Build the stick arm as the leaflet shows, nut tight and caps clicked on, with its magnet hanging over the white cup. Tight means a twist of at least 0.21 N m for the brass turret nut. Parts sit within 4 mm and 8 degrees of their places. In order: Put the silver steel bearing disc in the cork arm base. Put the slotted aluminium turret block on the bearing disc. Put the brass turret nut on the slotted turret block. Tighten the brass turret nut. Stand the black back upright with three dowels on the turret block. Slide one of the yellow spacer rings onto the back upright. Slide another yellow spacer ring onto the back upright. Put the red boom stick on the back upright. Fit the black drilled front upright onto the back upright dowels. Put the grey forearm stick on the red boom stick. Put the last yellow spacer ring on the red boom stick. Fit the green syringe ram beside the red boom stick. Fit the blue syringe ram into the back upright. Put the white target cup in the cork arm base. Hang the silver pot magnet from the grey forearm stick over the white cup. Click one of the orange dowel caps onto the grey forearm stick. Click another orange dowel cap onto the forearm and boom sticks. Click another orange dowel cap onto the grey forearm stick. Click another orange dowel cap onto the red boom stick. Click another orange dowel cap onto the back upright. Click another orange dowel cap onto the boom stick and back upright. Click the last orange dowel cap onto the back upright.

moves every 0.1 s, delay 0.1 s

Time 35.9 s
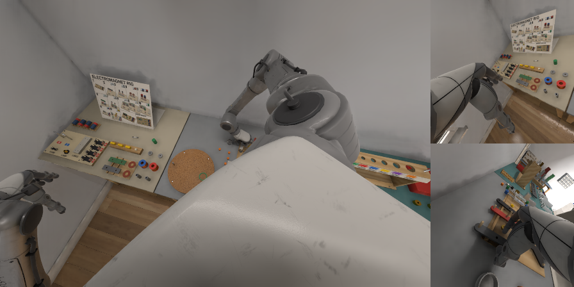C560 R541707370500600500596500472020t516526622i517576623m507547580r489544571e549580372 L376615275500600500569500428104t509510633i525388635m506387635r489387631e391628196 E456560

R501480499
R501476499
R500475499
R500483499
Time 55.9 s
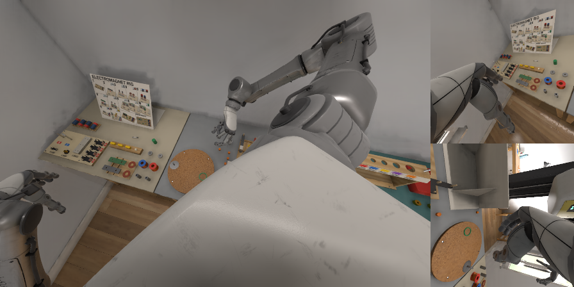C560 R500644342433573485527505404048t513519634i525583635m507582635r489543571e590552359 L376615275500600500569500428104t509510633i525388635m506387635r489387631e390628196 E456560

R553491494517495501500t500510498i500494499m500494499r500501498
R550492493518495499500t500499500i501500500m500501500r500500501
R546494493519496498500i500502500r500499501
R543496493519497497500m500504501
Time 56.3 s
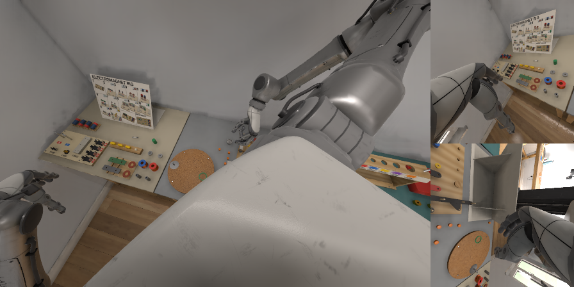C560 R523640341432573498534529411035t515527633i526578635m507578634r489544570e599529348 L376615275500600500569500428104t509510633i525388635m506387635r489387631e390628196 E456560

R541496493519497497500
R540497492518496496500
R541499491518496495500
R543501491518496495500
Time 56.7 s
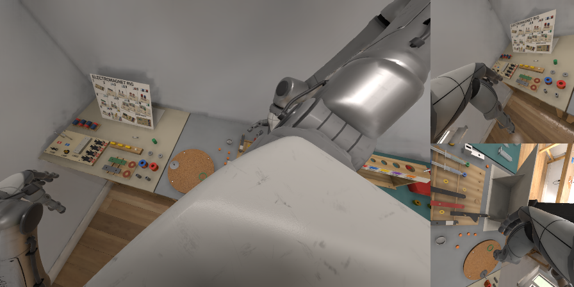C560 R543640339435574518541553426045t514520634i525581635m507582635r489543572e598509338 L376615275500600500569500428104t509510633i525388635m506387635r489387631e390628197 E456560

R545502490518495495500
R548505489517494493500
R552509489515493492500
R553513489512491490500
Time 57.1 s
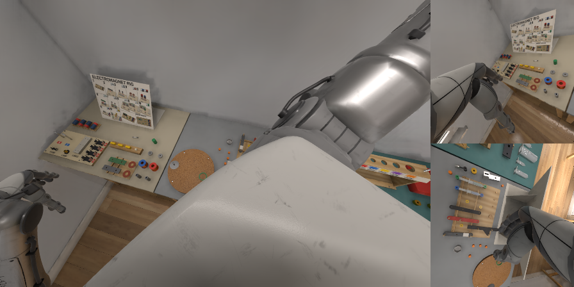C560 R560641337439573531550565443045t514520634i525581635m507582635r489543572e601506333 L376615275500600500569500428104t509510633i525388635m506387635r489387631e390628197 E456560

R552517488509490489500
R550522487504490487500
R546526488499490486500
R542528488494490485500
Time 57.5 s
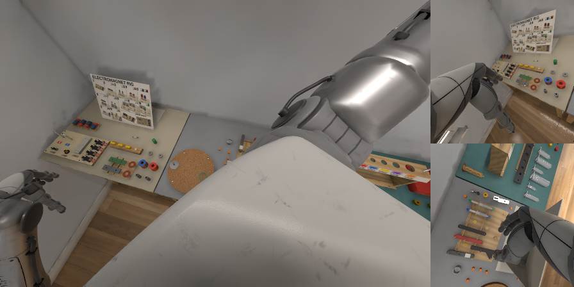C560 R584650332447579531569562462045t514520634i525581635m507582635r489543572e602513337 L376615275500600500569500428104t509510633i525388635m506387635r489387631e390628197 E456560

R535529489491490486500
R529529490490491486500
R525529490489492486500
R523529489488492486500
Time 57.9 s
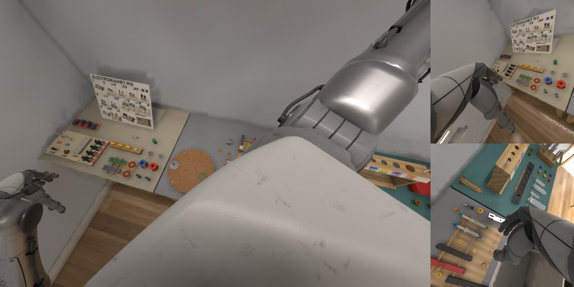C560 R597661328458589516583545467045t514520634i525581635m507582635r489543572e603521341 L376615275500600500569500428104t509510633i525388635m506387635r489387631e390628197 E456560

R521530489488492486500
R520531490489492486500
R519533491489491486500
R518536491489490486500
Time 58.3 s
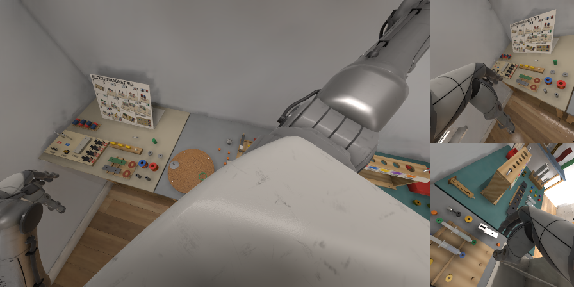C560 R609676323478597492595520474045t514520634i525581635m507582635r489543572e604540345 L376615275500600500569500428104t509510633i525388635m506387635r489387631e390628197 E456560

R517540491490489486500
R512541493493491489500
R505539495496495494500
R501529497499497498500
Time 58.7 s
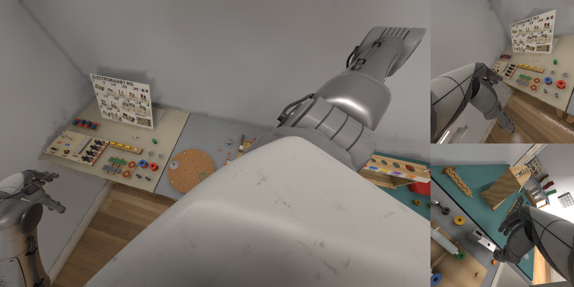C560 R617692320496597477599501487045t514520634i525581635m507582635r489543572e602561348 L376615275500600500569500428104t509510633i525388635m506387635r489387631e390628197 E456560

R498514498
hold
hold
hold
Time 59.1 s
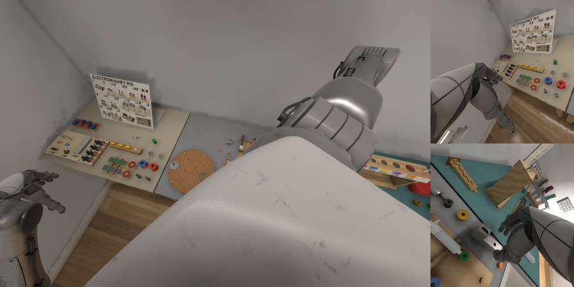C560 R617698319497597477599500489045t514520634i525581635m507582635r489543572e601565348 L376615275500600500569500428104t509510633i525388635m506387635r489387631e390628197 E456560

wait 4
R500499498
hold
hold
hold
R500508498
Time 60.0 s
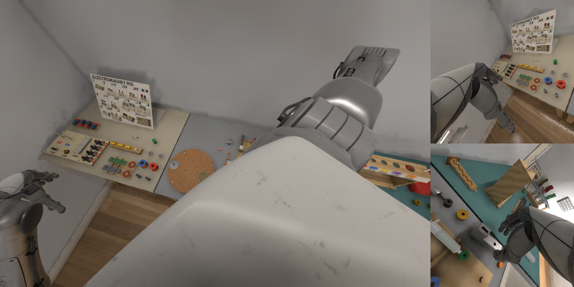C560 R617698319497597477599500489045t514520634i525581635m507582635r489543572e601565348 L376615275500600500569500428104t509510633i525388635m506387635r489387631e390628197 E456560

R500516497
R500518497
R501515498
R501512499
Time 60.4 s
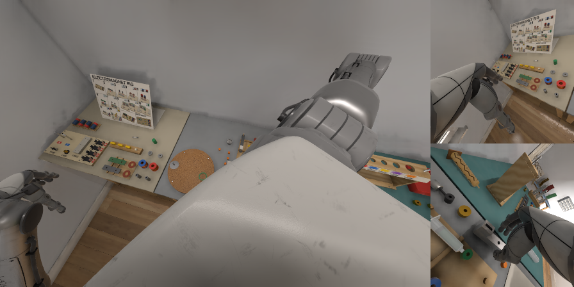C560 R617704319497597477599500489045t514520634i525581635m507582635r489543572e601570348 L376615275500600500569500428104t509510633i525388635m506387635r489387631e390628197 E456560

R500510498
R500505499
hold
hold
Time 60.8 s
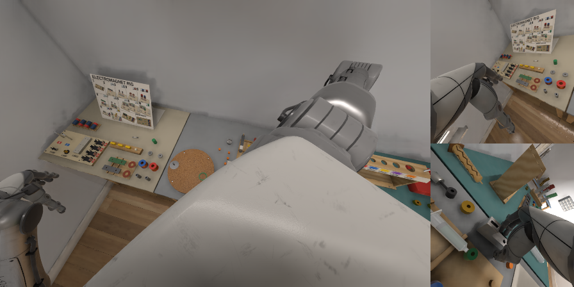C560 R617708319497597477599500489045t514520634i525581635m507582635r489543572e600574347 L376615275500600500569500428104t509510633i525388635m506387635r489387631e390628197 E456560

Rt500502500i500499500m500498500
Rt501505500i500496500m500495500
hold
Rt501504500i500496500m500495500
Rt500503500i500496500m500495500
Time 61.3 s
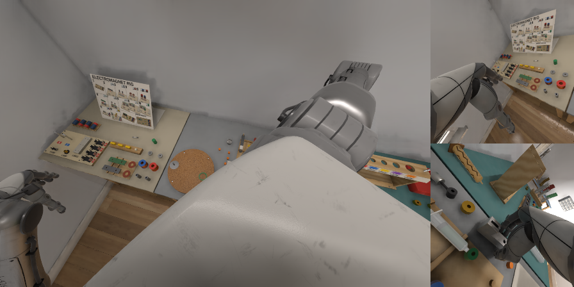C560 R617708319497597477599500489038t514524634i525578635m507578635r489543572e600574347 L376615275500600500569500428104t509510633i525388635m506387635r489387631e390628197 E456560

Rt500503500i500496500m500495500
Rt500503500i500496500m500495500
Rt500503500i500496500m500495500
Rt500503500i500496500m500495500
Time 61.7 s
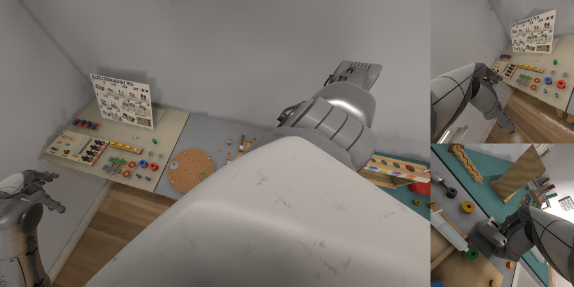C560 R617708319497597477599500489028t515528634i525573635m507571635r489543572e600574347 L376615275500600500569500428104t509510633i525388635m506387635r489387631e390628197 E456560

Rt501503500i500496500m500495500
Rt501504500i500496500m501500500
Ri500496500m500501500
Rt500499500i500496500
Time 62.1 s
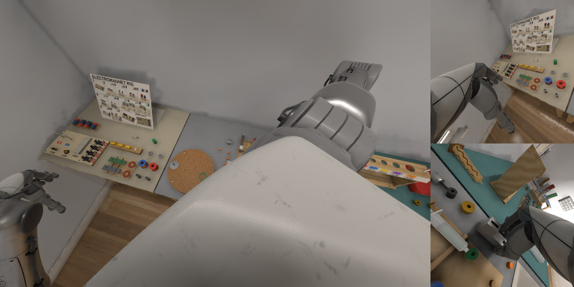C560 R617708319497597477599500489021t515531634i525569635m507567636r489543572e600574347 L376615275500600500569500428104t509510633i525388635m506387635r489387631e390628197 E456560

Rt500501500i500499500m500498500
Rt501512497i499495498m500493497r500501498
Rt502524492i498490496m499488495r500500497
Rt503531488i498486494m499486493r500500497
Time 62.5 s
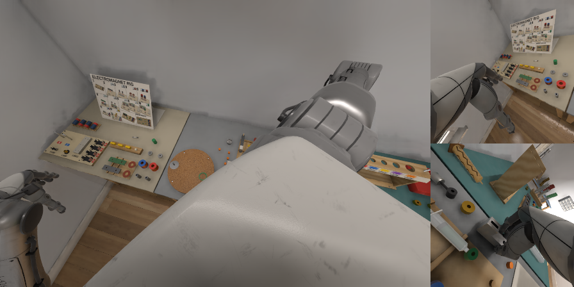C560 R617708319497597477599500489018t516532634i525567635m507566635r489544570e600574347 L376615275500600500569500428104t509510633i525388635m506387635r489387631e390628197 E456560

Rt503529489i498486495r500500497
Rt503528489r500500497
R500495499t503528489m499486494r500500497
R500490499t503528489r500500497
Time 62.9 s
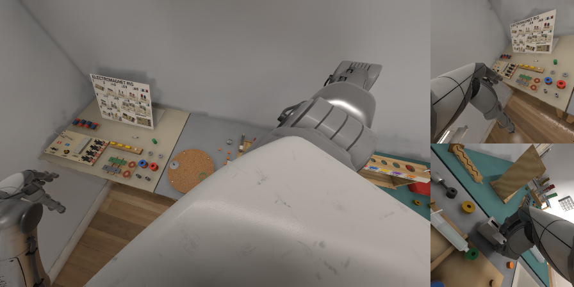C560 R617708319497597477599500489016t516534633i525567635m507566635r489543567e600574347 L376615275500600500569500428104t509510633i525388635m506387635r489387631e390628197 E456560

R500483499t502528489i498485495r500501497
R500478499t502528489r500501497
R500484498t502528489r500501497
Rt502528489
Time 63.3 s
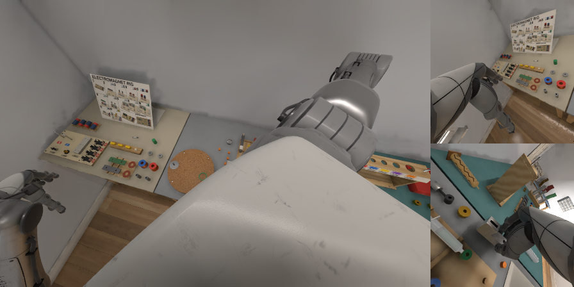C560 R617701319497597477599500489016t516534634i526567635m506566635r489544563e601569348 L376615275500600500569500428104t509510633i525388635m506387635r489387631e390628197 E456560

Rt502528489r500501498
Rt502528489r500502499
R500498499t502528489
R500498499t502528489
Rt502528489
Rt502528489
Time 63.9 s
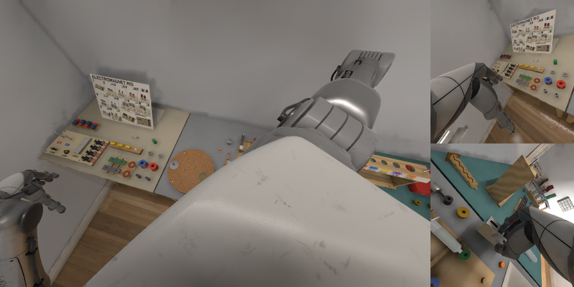C560 R617701319497597477599500489016t516534634i526567635m506566635r489547561e601567348 L376615275500600500569500428104t509510633i525388635m506387635r489387631e390628197 E456560

R499496499501501499500t502528489
R494484501501504499500t502528489
R487473503501507499500t502528489
R472473507502509499500t502528489
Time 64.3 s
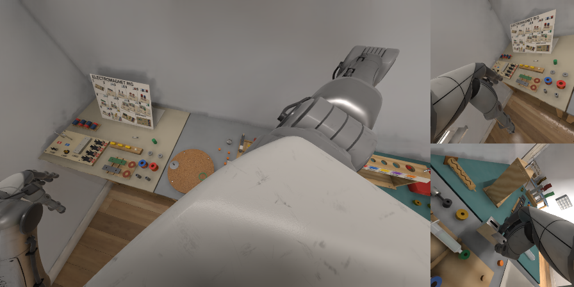C560 R615696319497598478599499485016t516534634i526567635m506566635r489547561e601565348 L376615275500600500569500428104t509510633i525388635m506387635r489387631e390628197 E456560

R458479510503510499500t502528489
R450485513504510498500t501528489
R449490514503510498500t501528489
R448493514503510499500t501528489m500487494
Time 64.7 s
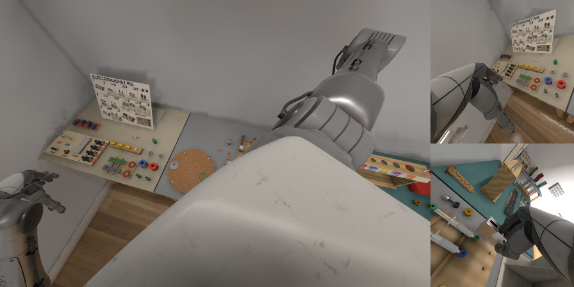C560 R597688325497599483596498471016t516534634i526566635m506566635r489547561e599557352 L376615275500600500569500428104t509510633i525388635m506387635r489387631e390628197 E456560

R448495512502511499500t501528489
R447496511501512499500t501528489e479508516
R447496511500514500500t501528489
R447496511500515500500t501528489
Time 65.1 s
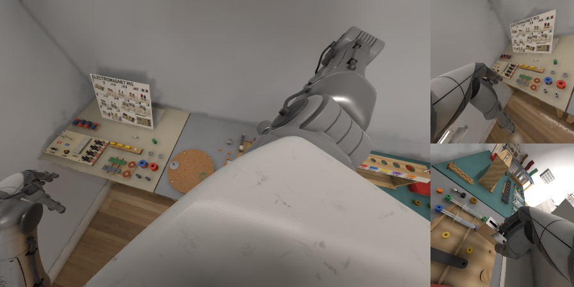C560 R575686331496599486589498455016t516534634i526566635m508566635r489547561e592560357 L376615275500600500569500428104t509510633i525388635m506387635r489387631e390628197 E456560

R448496510499515500500t501528489
R448497509499516501500t501528489
R448497509499517501500t501528489
R448497509498517502500t501528489
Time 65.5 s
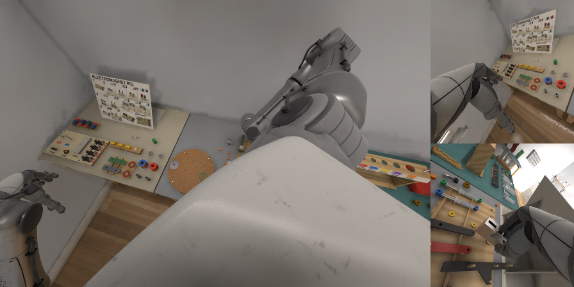C560 R550685336492599487574497433016t516534634i526566635m508566635r489547561e581564364 L376615275500600500569500428104t509510633i525388635m506387635r489387631e390628197 E456560

R448497509498517502500t501528489
R448497508498518502500t501528489
R448497508498518502500t501528489
R447497507498517502500t501528489
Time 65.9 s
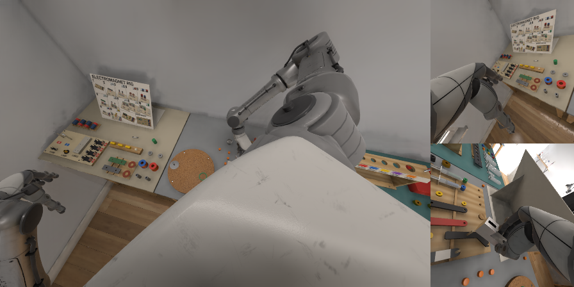C560 R527684340486598487554496416016t516534634i526566635m508566635r489547561e573569367 L376615275500600500569500428104t509510633i525388635m506387635r489387631e390628197 E456560

R447498505498517502500t501528489e476512507
R447498504498517502500t501528489e475511507
R447497503499516501500t501528489
R447497501500516501500t501528489
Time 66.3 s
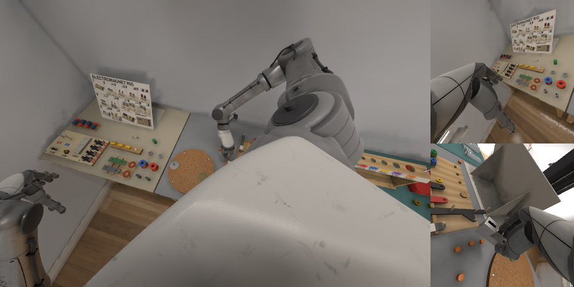C560 R507684342481597488534494406016t516534634i526566635m508566635r489547561e565573369 L376615275500600500569500428104t509510633i525388635m506387635r489387631e391628196 E456560

R447497499500515501500t501528489
R447496498500514501500t501528489
R447496496500513500500t501528489
R447497493501512500500t501528489e467511503
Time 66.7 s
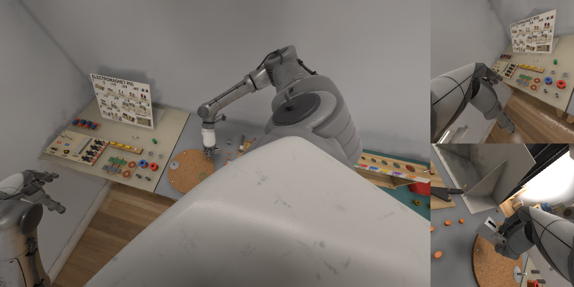C560 R483683343479597491513494401016t516534634i526566635m508566635r489547561e555578371 L376615275500600500569500428104t509510633i525388635m506387635r489387631e391628196 E456560

R447497491502511499500t501528489e464509503
R448496489502509498500t501528489e463509501
R448497486503508498500t501528489e461510499
R448499485503509499500t501528489e459510497
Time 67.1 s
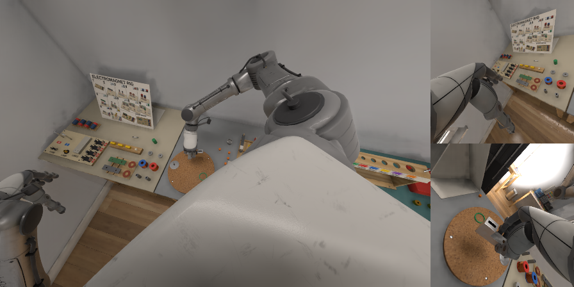C560 R461682339481598496498495400016t516534634i526566635m508566635r489547561e540583372 L376615275500600500569500428104t509510633i525388635m506387635r489387631e391628196 E456560

R449502485503510499500t501528489m498487495e458510495
R454509487503510498500t501528489
R461516489502510498500t501528489
R478520493501507499500t501528489
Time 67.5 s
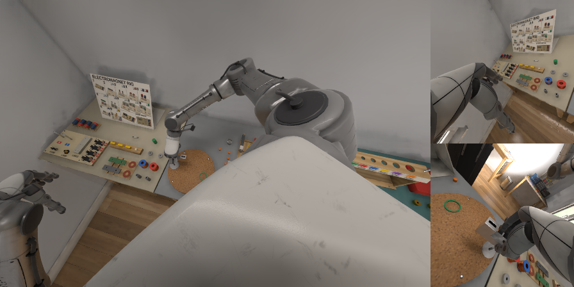C560 R440685334485599502483499401016t516534634i526566635m506566635r489547561e523587370 L377615275500600500569500428104t509510633i525388635m506387635r489387631e391628196 E456560

R494520497501504501500t501528489m500487494
R502513499t501528489
R503504500t501528489
Rt501528489
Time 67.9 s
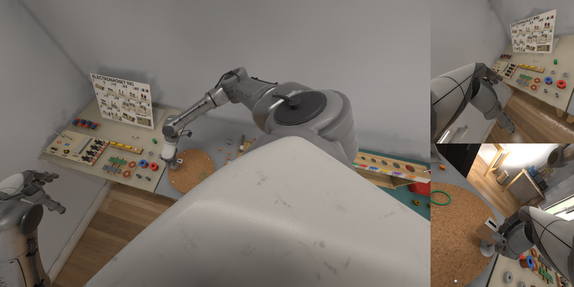C560 R436692333485599503478500402016t516534634i526566635m507566635r489547561e518594366 L377615275500600500569500428104t509510633i525388635m506387635r489387631e391628196 E456560

Rt501528489
Rt501528489
Rt501528489
Rt501528489
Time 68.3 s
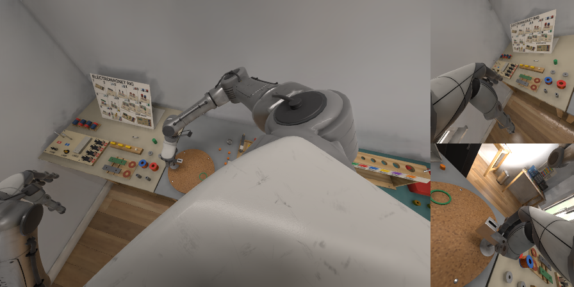C560 R436692333484599503478500402016t516534634i526566635m507566635r489547561e518594366 L377615275500600500569500428104t509510633i525388635m506387635r489387631e391628196 E456560

Rt501528489
Rt501528489
Rt501528489
Rt501528489
Rt501528489
Rt500528489
Rt500528489
Rt500528489
Rt500528489
R501500499500500498500t500528489
R500502498499500496500t500528489
R499503498498500496500t500528489
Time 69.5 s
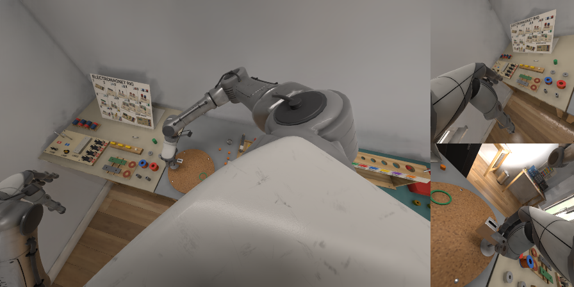C560 R436692333485599503478500402016t516534634i526566635m507566635r489547561e517594366 L377615275500600500569500428104t509510633i525388635m506387635r489387631e391628196 E456560

R499502499t500528489
R501501499500500499500t500528489
R501501499t500528489
Rt500528489
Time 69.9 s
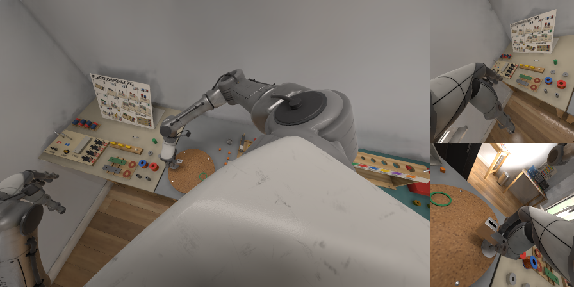C560 R436694333489599502478499402016t516534634i526566635m507566635r489547561e515595365 L377615275500600500569500428104t509510633i525388635m506387635r489387631e391628196 E456560

Rt500528489
Rt500528489
Rt500528489
Rt500528489
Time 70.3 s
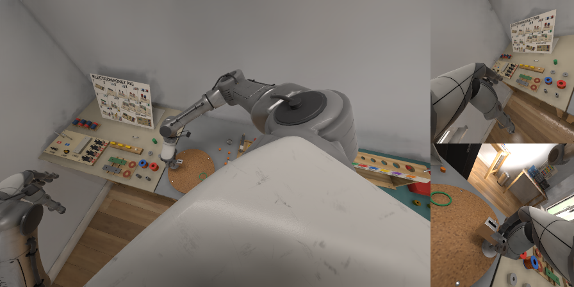C560 R436694333489599502478499402016t516534634i526566635m507566635r489547561e515595365 L377615275500600500569500428104t509510633i525388635m506387635r489387631e391628196 E456560

Rt500528489
Rt500528489
R501500499t500528489
R501502500t500528489
R501504500t500528489
R500505499t500528489
R501505499t500528489
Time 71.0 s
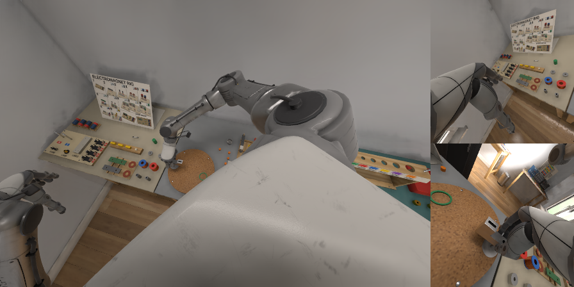C560 R436695333489599502478499402016t516534634i526566635m507566635r489547561e515596365 L377615275500600500569500428104t509510633i525388635m506387635r489387631e391628196 E456560

R502505499t500528489
R502506499500500501500t500528489e497503498
R502506500t500528489
R501506500501500501500t500528489
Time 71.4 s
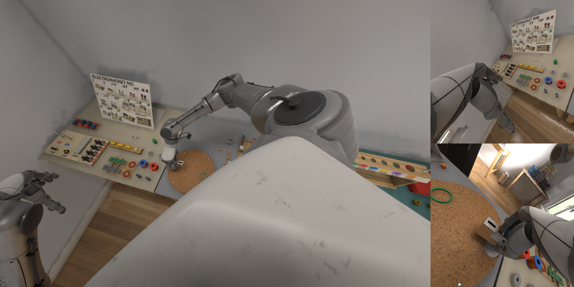C560 R436699333488599501478499402016t516534634i526566635m507566635r489547561e514598363 L377615275500600500569500428104t509510633i525388635m506387635r489387631e391628197 E456560

R501506500t500528489
R501506499t500528489
R501506499t500528489
R501505499500500501500t500528489
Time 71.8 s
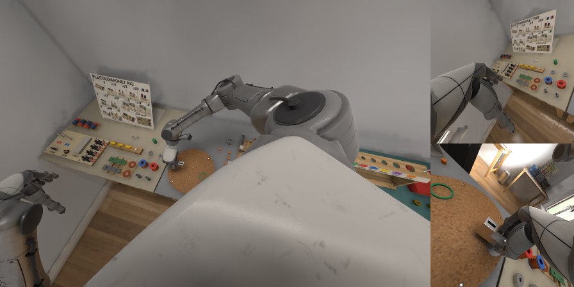C560 R436701333488599502478499402016t516534634i526566635m507566635r489547561e514599363 L377615275500600500569500428104t509510633i525388635m506387635r489387631e391628197 E456560

R501504499500500502500t500528489
R502503499t500528489
Rt499528489
Rt499515496i499492498m500493498
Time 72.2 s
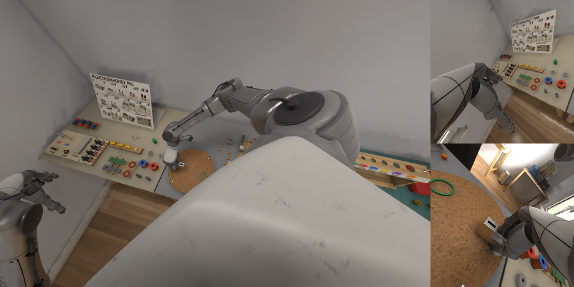C560 R436704332486599502478499402016t516534634i526566635m507566635r489547561e514601361 L377615275500600500569500428104t509510633i525388635m506387635r489387631e391628196 E456560

Rt500501500i500500501m500499500
R501499500t500499500i500501500m500501500
hold
Rt500500499i500501499m500501499
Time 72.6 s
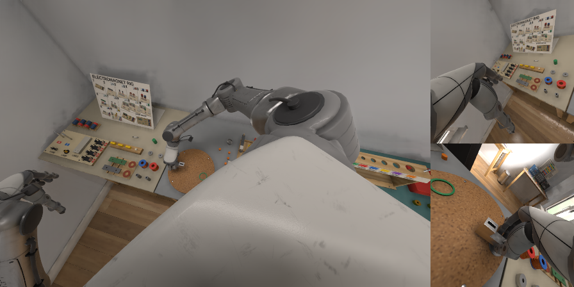C560 R436704333486599502478499402019t515532634i526567636m507567636r489547561e514601362 L377615275500600500569500428104t509510633i525388635m506387635r489387631e391628197 E456560

Ri500501500m500501500
Rt499496500i500505500m500505500
Rt499491500i500509500m500510500r500498505
Rt498490501i500511500m500512500r500497507
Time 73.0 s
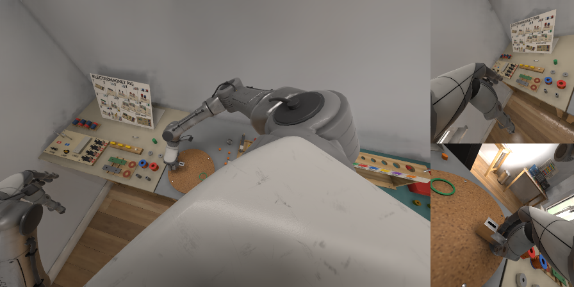C560 R436704333486599502478499402025t515529634i526571635m507571635r489547561e514601361 L377615275500600500569500428104t509510633i525388635m506387635r489387631e391628197 E456560

Rt499493500m500508500r500497507
Rr500499506
hold
R500497499
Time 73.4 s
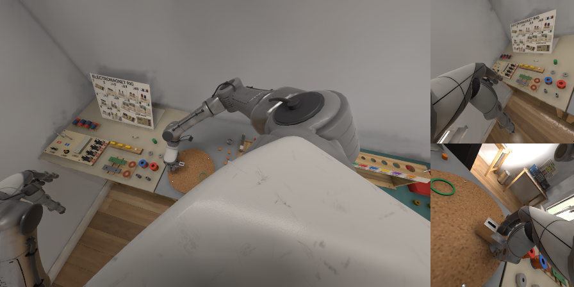C560 R436704333486599502478499402043t514521634i526580635m507581635r489543570e514601361 L377615275500600500569500428104t509510633i525388635m506387635r489387631e391628197 E456560

R501492499r500500501
R501485499
R501478499
R500473499
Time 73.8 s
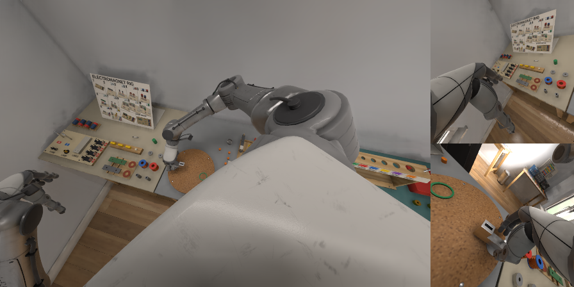C560 R436700333486599502478499402043t514521634i526580635m507581635r489543571e515599363 L377615275500600500569500428104t509510633i525388635m506387635r489387631e391628197 E456560

R500469500e503480511
R501475499e501483509
R501488499
hold
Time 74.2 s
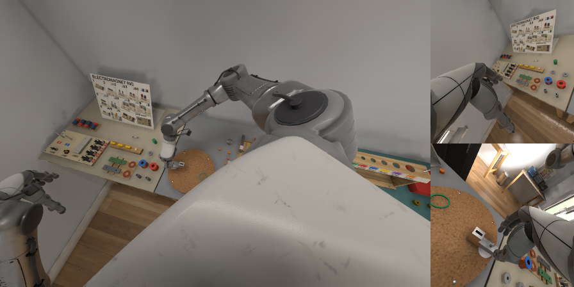C560 R436689333486599502478499402043t514521634i526580635m507581635r489543571e517591367 L377615275500600500569500428104t509510633i525388635m506387635r489387631e391628196 E456560

hold
hold
R508494498500500498500
R516490496499500495500t500501500i500498500m500498500
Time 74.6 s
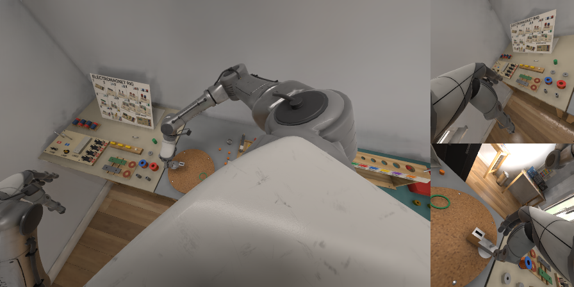C560 R437688332487599502478499402043t514521634i526580635m507581635r489543571e518590368 L377615275500600500569500428104t509510633i525388635m506387635r489387631e391628196 E456560

R524495495499500492500t500502500
R528504494499500491500t501511499i499494499m499495499r500500498
R521511496499500493500t500502500i500499500m500499500r500500501
R510514497499500496500t500506499i500496499m500496499r500500499
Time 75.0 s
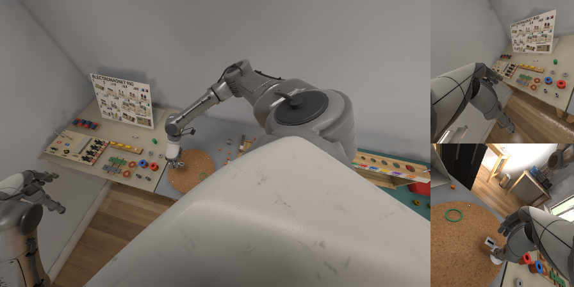C560 R446688331497600501478500402034t515526633i525576635m507577635r489543570e520589369 L377615275500600500569500428104t509510633i525388635m506387635r489387631e391628197 E456560

R503510498t499496501i500502501m500501501r500500501
hold
Rr500500501
Ri500501500m500501500
hold
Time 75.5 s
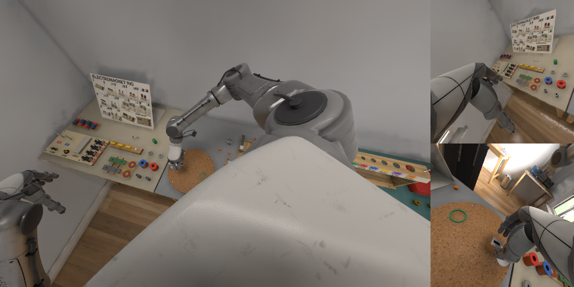C560 R448692330500600500478500402038t514524634i525578636m507578636r489543571e520591368 L377615275500600500569500428104t509510633i525388635m506387635r489387631e391628196 E456560

R501503500
R501507500
R500509499
R500509499
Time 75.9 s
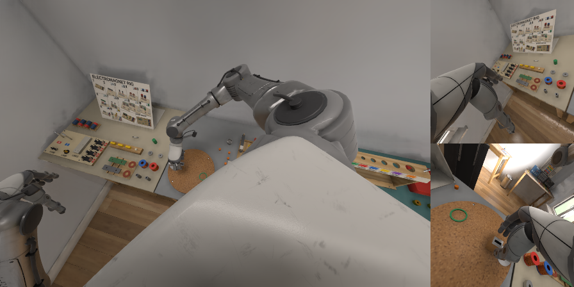C560 R448694330500600500478500402038t514524634i525578636m507578635r489543571e520593367 L377615275500600500569500428104t509510633i525388635m506387635r489387631e391628196 E456560

R501508499
R501508499
R501505499
hold
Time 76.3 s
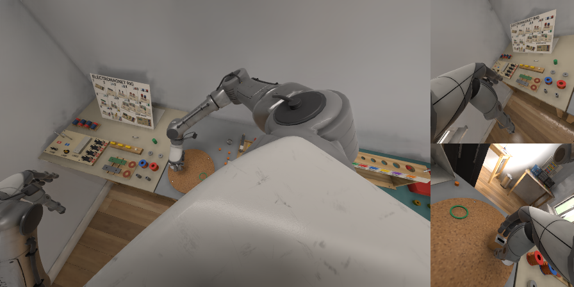C560 R448698330500600500478500402038t514524634i525578636m507578635r489543571e519595366 L377615275500600500569500428104t509510633i525388635m506387635r489387631e391628197 E456560

hold
Rt500503500i500497500m500498500
Rt501506500i500494500m500495500
Rm500495500
Rt501505500i500494500m500495500
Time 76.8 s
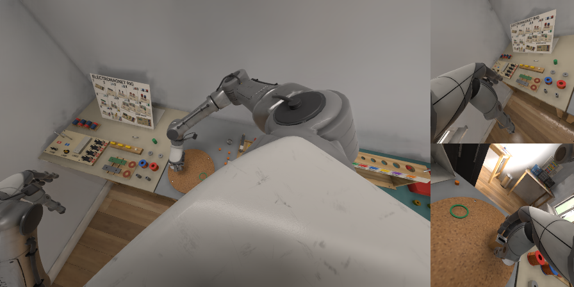C560 R448698330500600500478500402031t515527634i525574636m507575636r489543571e519595366 L377615275500600500569500428104t509510633i525388635m506387635r489387631e391628197 E456560

Rt501504500i500494500m500495500
Rt501504500i500494500m500495500
Rt501504500i500494500m500495500
Rt501504500i500498500m500495500
